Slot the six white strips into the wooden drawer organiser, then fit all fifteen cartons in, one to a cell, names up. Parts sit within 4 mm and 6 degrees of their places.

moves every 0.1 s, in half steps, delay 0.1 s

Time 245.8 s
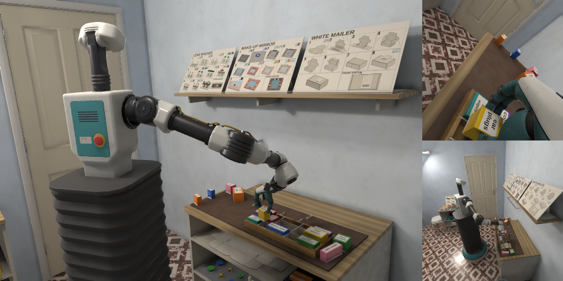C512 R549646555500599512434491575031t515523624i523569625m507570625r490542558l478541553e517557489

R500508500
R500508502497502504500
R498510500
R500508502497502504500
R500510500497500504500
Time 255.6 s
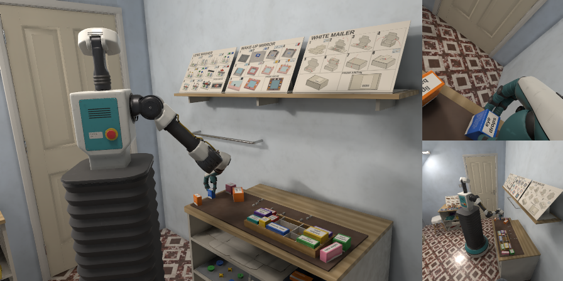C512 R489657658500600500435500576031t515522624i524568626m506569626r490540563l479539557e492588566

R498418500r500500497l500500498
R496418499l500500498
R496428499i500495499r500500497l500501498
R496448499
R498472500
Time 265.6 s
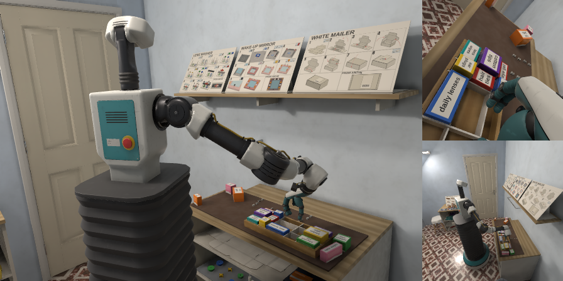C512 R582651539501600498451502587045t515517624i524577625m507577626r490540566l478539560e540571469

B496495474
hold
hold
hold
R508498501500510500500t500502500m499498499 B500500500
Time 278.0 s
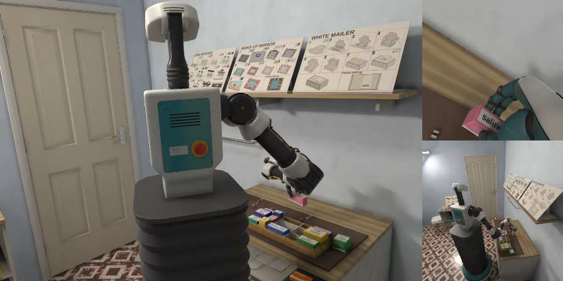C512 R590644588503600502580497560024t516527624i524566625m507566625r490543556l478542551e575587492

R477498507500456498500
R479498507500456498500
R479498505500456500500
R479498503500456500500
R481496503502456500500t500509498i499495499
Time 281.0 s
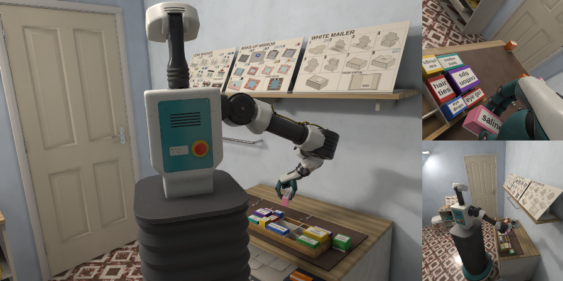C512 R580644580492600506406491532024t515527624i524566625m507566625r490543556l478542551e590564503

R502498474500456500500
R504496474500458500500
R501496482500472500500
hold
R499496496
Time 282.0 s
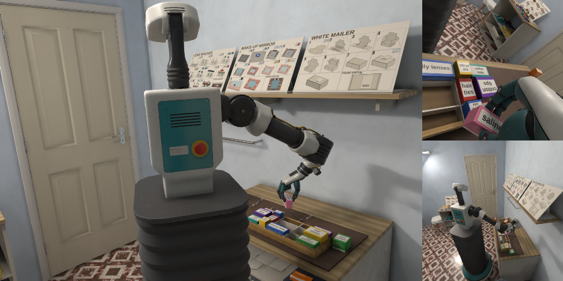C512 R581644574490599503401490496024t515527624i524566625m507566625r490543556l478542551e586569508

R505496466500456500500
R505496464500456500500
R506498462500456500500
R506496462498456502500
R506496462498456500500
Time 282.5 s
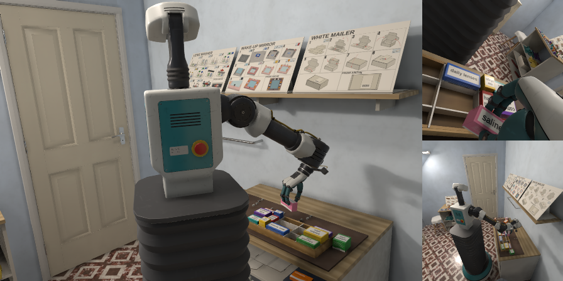C512 R582645566488599499408489462024t515527624i524566625m507566625r490543556l478542551e584571509

R506500462498456500500
R506506462500460500500
R503516468500466502500
R502522474500476500500
R500516486498486500500
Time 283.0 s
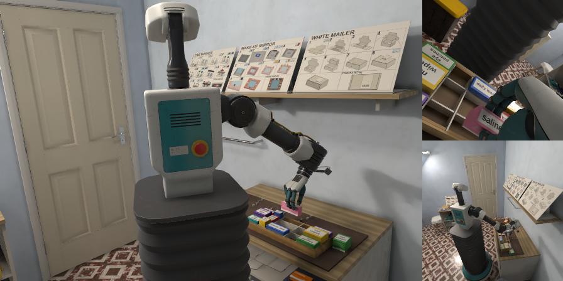C512 R584648558488599496424488436024t515527624i524566625m507566625r490543556l478542551e581575509

R499506492
R498498498
hold
hold
R496498499
R496502499502500500500
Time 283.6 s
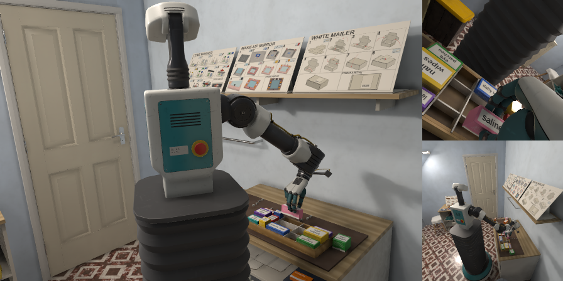C512 R584649557489599495425488434024t515527624i524566625m507566625r490543556l478542551e580576509

R496508497
R498510498502500500500
R498510498
R498508498502500500500
R496508497
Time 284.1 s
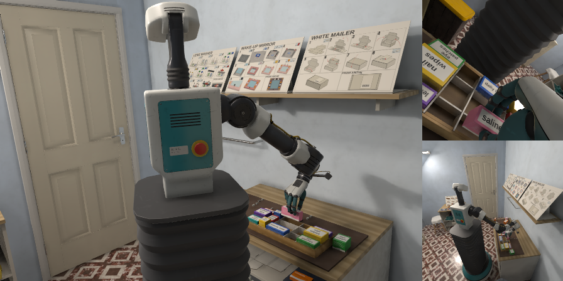C512 R584652557488599496426488434024t515527624i524566625m507566625r490543556l478542551e579578510

R496508497502500502500
R496510497
R498510498502500500500
R498508498502500500500
R498506500
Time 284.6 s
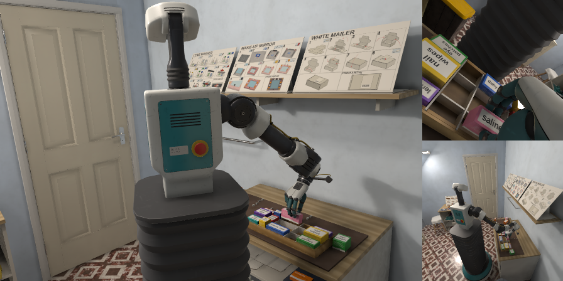C512 R584655557487599497426488434024t515527624i524566625m507566625r490543556l478542551e577579511

R498504498
R500502498
R500502498503500494500
R496504497505500491500
R493506495506500487500
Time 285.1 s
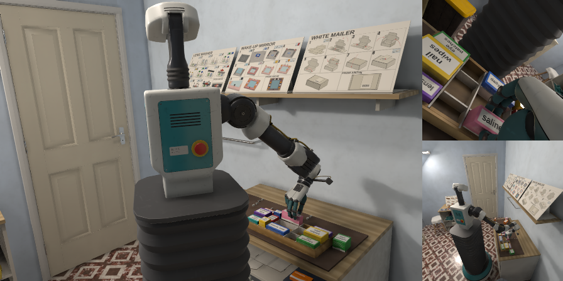C512 R584657557489599499425491434024t515527624i524566625m507566625r490543556l478542551e577580510

R493508495506500489500
R492510497504500488500
R492510499505500491500
R492510499
R496508497503500496500
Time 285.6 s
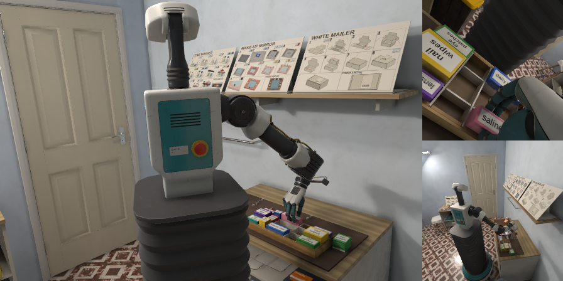C512 R583660556498600502425500434024t515527624i524566625m507566625r490543556l478542551e578580505

R496508497
R498508500
R498506500
hold
hold
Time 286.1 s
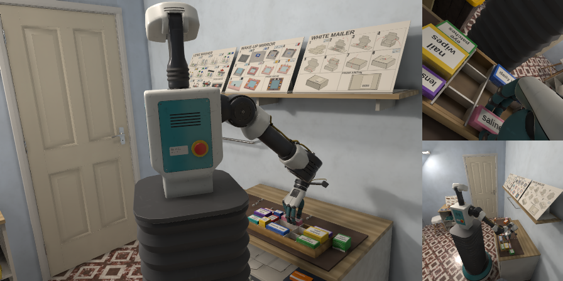C512 R583662556498600503425501434024t515527624i524566625m507566625r490543556l478542551e577582506

hold
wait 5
R496496499t500504499i500498500m500498499
R496494499t500501500i500499500m500499500
Rt500498500i500502500m500502500
R498488500t500496500i500504500m500504500
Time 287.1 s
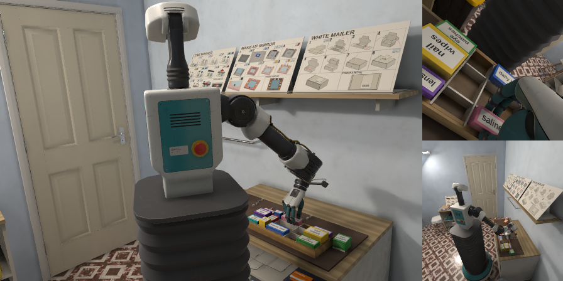C512 R583662556498600503425500434026t515526624i524567625m507567625r490543556l478542551e577582506

R497464504500504500500t500494500i500506500m500507500r500499502l500499501
R497442510500510500500m500505500r500497503l501497503
R490440523500522500500t500497500r500499505l501498505
R484458536498534500500t500496500i500505500m500504500r500499503
R481476548498542500500t500485500i500516500m500516500r500501505l500500502
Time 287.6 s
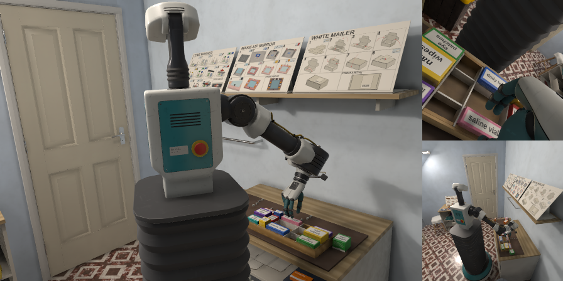C512 R582653560499600503417501444039t515520624i524574625m507574625r490541560l479539555e582575505

R482488550500544500500r500499505l500500503
R480494550500544500500t500489500
R480494550500544500500l500500503
R480492550500542500500r500500501
R481490548500542500500
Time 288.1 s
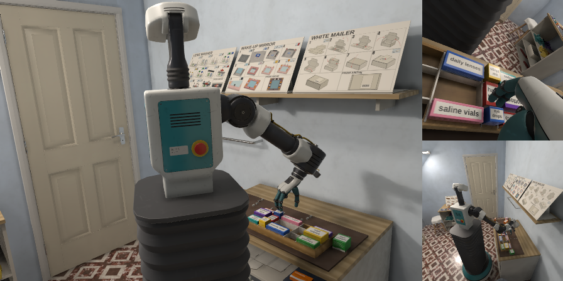C512 R578651573500600502402500479069t515505624i524588625m507589625r490540566l478539559e580576509

R483492546500542500500
R483492546500540500500
R484494538502534500500
R488494528502526500500
R492496515500516498500
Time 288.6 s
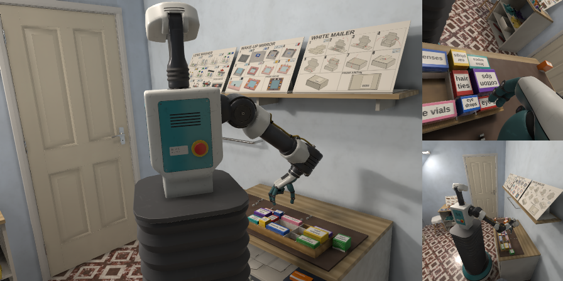C512 R575650582500600502400500506069t515505624i524588625m507589625r490540566l478539559e579577511

hold
hold
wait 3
R498496500
R496496499
hold
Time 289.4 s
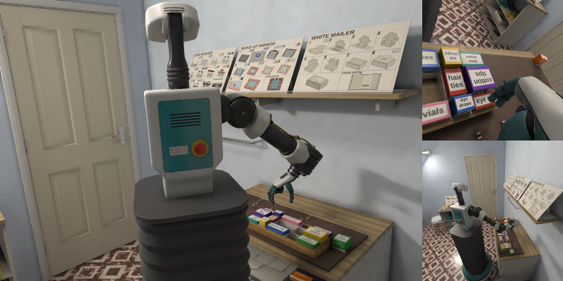C512 R575650583501600501400501509069t515505624i524588625m507589625r490540566l478539559e579577511

hold
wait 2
B501501495
B501504486
B502507474
B504510464
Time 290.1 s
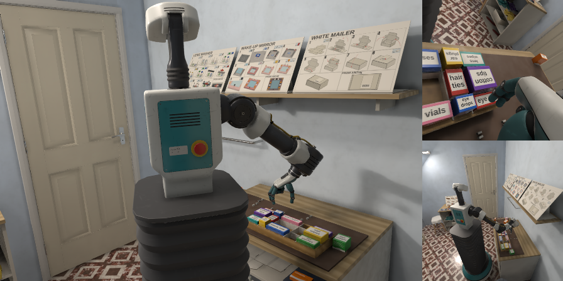C512 R576650581501600501401500511069t515505624i524588625m507589625r490540566l478539559e579577507

B506513454
B506515445
B507517436
B508519430
B509521424
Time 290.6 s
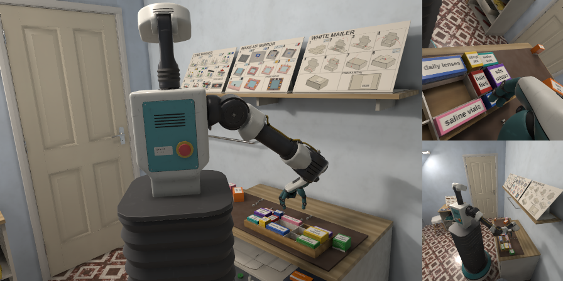C512 R588650558501600501405501532069t515505624i524588625m507589625r490540566l478539559e575577487

B509522420
B510522417
B510523414
B510522416
B510522418
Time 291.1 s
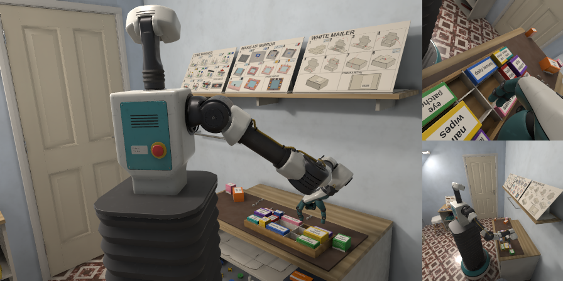C512 R596650524501600501419501558069t515505624i524588625m507589625r490540566l478539559e563577460

B510521420
B509521423
B508519430
B507517437
B507515444
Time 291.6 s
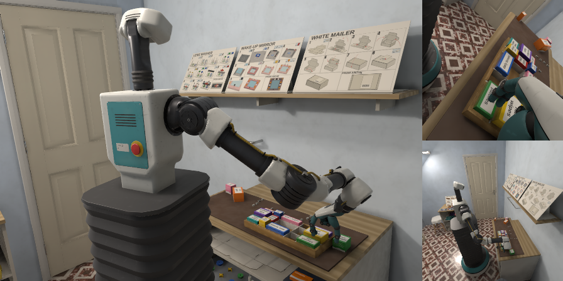C512 R595650496501600501435500576069t515505624i524588625m507589625r490540566l478539559e546577440

B505512453
B504510464
B503507474
B502504484
hold
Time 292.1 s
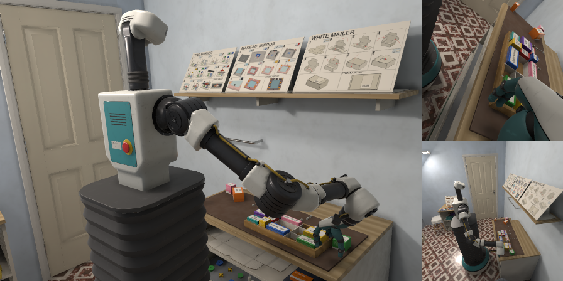C512 R591650479501600500447501585069t515505624i524588625m507589625r490540566l478539559e537577432

hold
hold
hold
hold
R504496513500510500500
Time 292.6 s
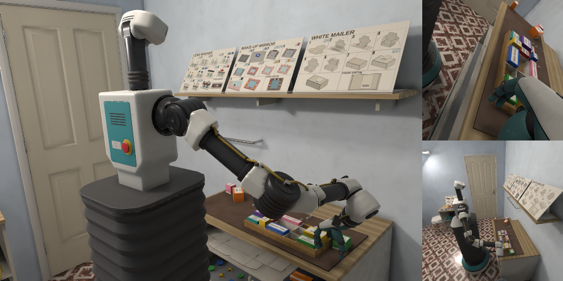C512 R592650479501600500447500585069t515505624i524588625m507589625r490540566l478539559e536577432

R511496522500520500500
R519498533500532500500
R523498538500536500500
R526498542500540500500
R528498543500542500500
